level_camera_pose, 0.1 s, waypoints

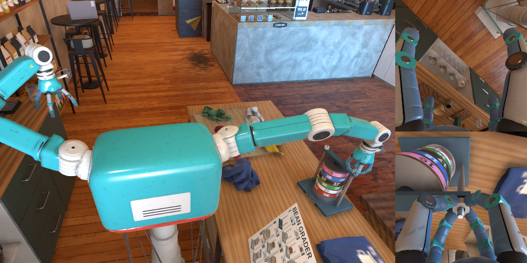R 708 804 827, -1 100 1, -45 0 -89, 14, tips 0 -14 121, 14 0 121, 0 14 121, -14 0 121. L -565 551 924, 0 100 0, 98 0 20, 126, tips 0 73 123, 73 0 123, 0 -73 123, -73 0 123. Base. Camera 1073, 1 59 81, 100 -2 0
R677701457499600501455500411014t500500500i500500500m500500500r500500500 L359638481500600500598500520126t500500500i500500500m500500500r500500500 B500500500

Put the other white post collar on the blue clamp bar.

R677702457499600501456500410023t500495500i505500501m500505500r496500501
